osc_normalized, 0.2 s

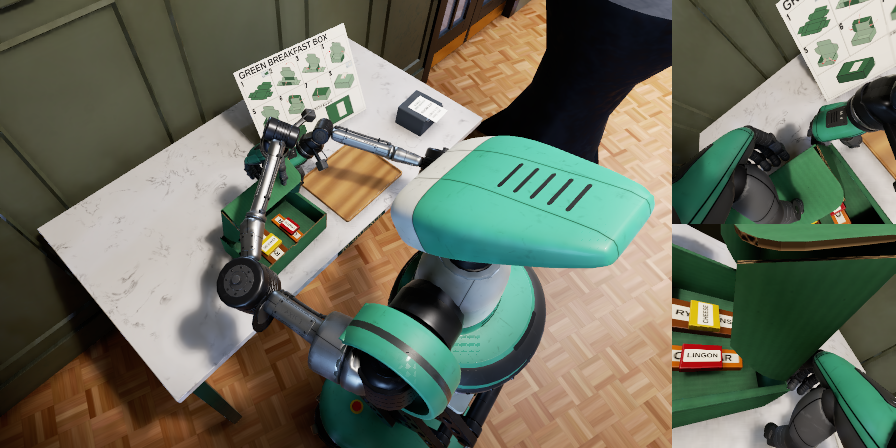R 593 -141 837, -1 7 -100, 66 75 5, 50, tips 15 14 124, 21 79 125, 4 79 125, -12 80 121, -27 82 109. L 552 -59 998, -20 0 -98, -98 5 20, 50, tips 15 -14 124, 21 -79 126, 4 -79 125, -12 -79 121, -27 -82 109. Base. Camera 28 409 1864, 30 -44 -85, -80 -60 3

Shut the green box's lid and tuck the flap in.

[-0.047, 0.006, -0.003, 0.000, 0.000, 0.000, -0.05, 0.000, 0.000, 0.000, 0.000, 0.000, 0.000, 0.000, 0.000, 0.000, 0.000, 0.000, 0.000, 0.000, 0.000, 0.000, -0.045, 0.006, -0.041, -0.008, -0.040, 0.000, 0.00, 0.000, 0.000, 0.000, 0.000, 0.000, 0.000, 0.000, 0.000, 0.000, 0.000, 0.000, 0.000, 0.000, 0.000, 0.000, 0.000, 0.000, 0.000]
